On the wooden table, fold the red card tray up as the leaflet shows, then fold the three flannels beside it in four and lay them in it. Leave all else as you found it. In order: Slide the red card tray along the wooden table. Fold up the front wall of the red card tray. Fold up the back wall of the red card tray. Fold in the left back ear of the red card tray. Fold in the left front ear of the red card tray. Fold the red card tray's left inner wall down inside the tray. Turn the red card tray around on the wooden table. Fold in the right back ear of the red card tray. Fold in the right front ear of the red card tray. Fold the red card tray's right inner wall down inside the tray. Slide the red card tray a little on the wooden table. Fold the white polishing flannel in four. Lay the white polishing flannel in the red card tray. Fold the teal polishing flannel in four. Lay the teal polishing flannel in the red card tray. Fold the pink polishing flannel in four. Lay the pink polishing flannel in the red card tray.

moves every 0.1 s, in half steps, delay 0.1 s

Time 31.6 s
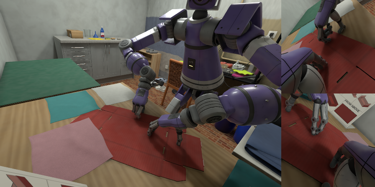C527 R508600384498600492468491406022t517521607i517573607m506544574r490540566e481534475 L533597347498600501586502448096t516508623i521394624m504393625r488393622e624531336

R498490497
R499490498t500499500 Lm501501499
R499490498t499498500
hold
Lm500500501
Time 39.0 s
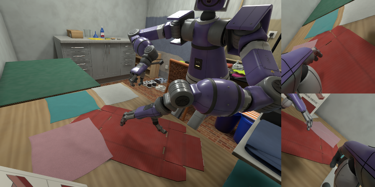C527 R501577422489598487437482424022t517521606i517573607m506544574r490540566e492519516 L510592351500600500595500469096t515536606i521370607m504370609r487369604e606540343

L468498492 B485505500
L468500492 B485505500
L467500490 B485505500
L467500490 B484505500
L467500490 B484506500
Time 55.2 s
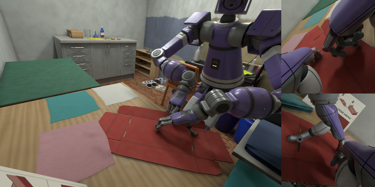C527 R550598381487598483441479422028t515518606i516578607m506544574r490540566e535545474 L547601359498600500598502479096t517537605i521370607m505369608r487369604e645546356

Lt499501500
Rt500498499 Lt498500499m500505502
L504506499
L504492499t498500499
Rt500498499 L505474497498502497500t499500499m500505502
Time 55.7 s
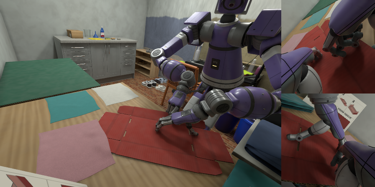C527 R550598381488598483441479422029t515517607i516578607m506544574r490540566e534545475 L548601359498600500598502479096t515537605i521370607m505370608r487369604e645546356

L509464485495508489500t500500501m499503502
L514462474494516480500m499497499
Rt501500500 L518464469492520477500t500499501m499496498
L518464469491520475500m500496498
R500500500 L520462468491520475500
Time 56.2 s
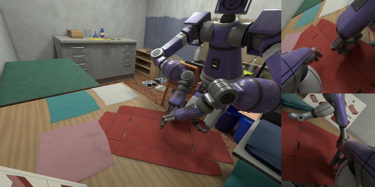C527 R549598381488598483441479422030t515516607i516578607m506544574r490540566e534544475 L552592353513599494594486468096t515537606i521370607m504371609r487369604e642540352

L518464469491520475500
L518466469491520475500
L517466472492518477500
L511480483496512486500
hold
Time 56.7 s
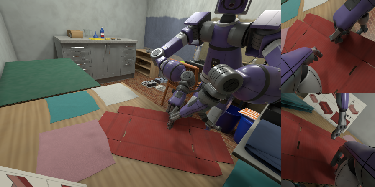C527 R549598381488598483441479422030t516516607i516578607m506544574r490540566e534544475 L558582345532593482581464454096t515536606i521370607m504370608r487369604e634532349

L500500500499500498500
hold
Lt501500500
Lt516490508i501498499m500498500
Lt548461510i502495497m500494500r499497499
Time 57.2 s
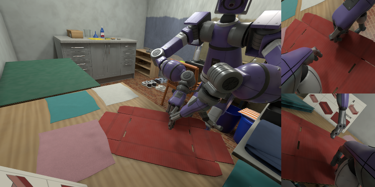C527 R549598381488598483441479422030t516516607i516578607m506544574r490540566e534544475 L558582344533593481580462454096t515536606i521370607m504370608r487369604e633531348

Lt565427498i504491494m500484498r498494498
Lt551401475i505490492m500479493r496489495
Lt506398460i503493495m500487496r496489494
Lt478426465i502496496r497493496
Lt473462483i501498498m501499500
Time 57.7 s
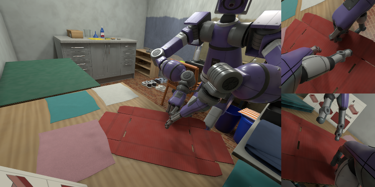C527 R549598381488598483441479422030t516516607i516578607m506544574r490540566e534544475 L558582344533593481580462454053t582421584i526358598m504348603r483356598e633531348

Lt483487496m501498498
L502502499502500499500t490496500i500499499
L515506497510496493500t494498501m500499499
L529512498520492487500t497498499
L537516498525490484500
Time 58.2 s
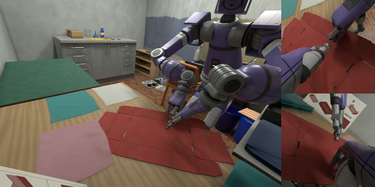C527 R549598381488598483441479422030t516516607i516578607m506544574r490540566e534544475 L560583344536592487580462453030t556397575i527356597m505346601r482355598e633531348

L535516499527490483500
L535516499526490481500
L532516498522492483500t501501500
L521518499513494491500
L509520499505498497500t500500501
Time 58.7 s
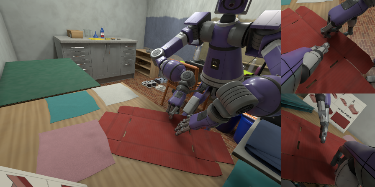C527 R549598381488598483441479422030t516516607i516578607m506544574r490540566e534544475 L570587345550586511578461451029t556396574i527356597m505346602r482355598e632532349

L503518498e497500499
L502518499
hold
L501504502
hold
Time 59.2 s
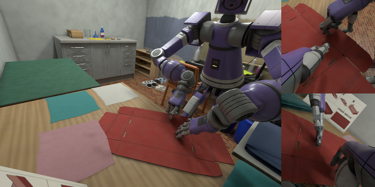C527 R550598381488598483441479422030t516516607i516578607m506544574r490540566e534545475 L571591345550585512578461451030t556396575i527356597m505346601r483355597e632533350

hold
R491500494503508498500
R486498490507514496500 L500502500m499501501
R490492488505510497500
R496486491 Lm500501501r500501500
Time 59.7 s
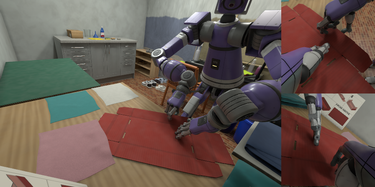C527 R548598380489598487436483425030t516516607i516578607m506544574r490540566e535544473 L571591345550586512578461451030t556396575i527356597m504346601r482355597e632533350

R497484492e495488489
R499484491e495486489 Lm501501501r501501500
R498484489 Lr501500500
R498484489 Lr501499500
R498484487 Lm502501502r501499499
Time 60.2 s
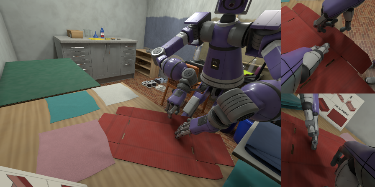C527 R547594378489599487436483425031t515515607i516578607m506544574r490540566e534542470 L571591344550586512579462452030t556396575i527356597m503346601r482355596e632533350

R497486485t501502499 Lr501500501
R497486485 Lm502502503r501502502
R499486484 L502506503499502496500m503503503
R498488482t502503498 Lr500502502
R496488483
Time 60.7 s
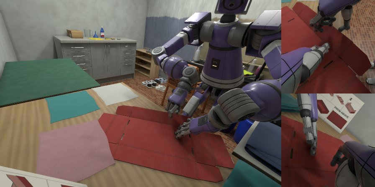C527 R547592375489599487436483425031t515515608i516578607m506544574r490540566e534541468 L570591344549586513579462452030t556396575i527356597m503346601r483355597e633533350

R497490488 Lr500501502
Lm503503504
Rt503503497 Lm504504504
Lr501501501
Lm504504504
